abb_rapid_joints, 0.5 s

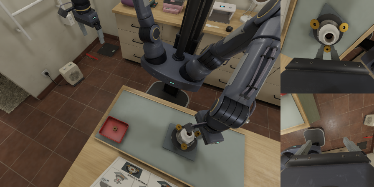R joints 8 1 6 85 -20 92 -3, 381 -336 281, 0 0 -100, 0 -100 0, 110. L joints -3 22 -11 92 -17 65 -49, 473 301 115, 0 0 -100, -75 -66 0, 22. Torso joints 474. Base. Camera 722 190 662, -43 -32 -84, -57 82 -2
T_ROB_R: MoveAbsJ [7.8,1.3,5.5,85.4,-20.2,92.3,-3.3], vmax, fine, tool0;
T_ROB_R: g_MoveTo 110.0;
T_ROB_L: MoveAbsJ [-3.0,22.3,-10.9,91.6,-17.2,64.8,-48.7], vmax, fine, tool0;
T_ROB_L: g_MoveTo 22.4;
Set_torso [473.7];
Set_base [0.0,0.0,0.0];

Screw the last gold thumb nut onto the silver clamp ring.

T_ROB_L: MoveAbsJ [-2.7,22.8,-10.9,91.8,-17.3,64.2,-48.9], vmax, fine, tool0;
T_ROB_L: g_MoveTo 37.9;
